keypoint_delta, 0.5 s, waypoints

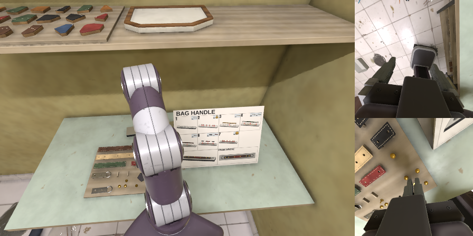R -88 733 339, 0 100 0, 94 0 -34, 7. L -491 599 -82, 0 100 0, 44 0 90, 94. Base. Head -64 47. Camera 781, 0 73 69, 100 0 0

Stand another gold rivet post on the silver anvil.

R492515477497499501505499498 B500500500
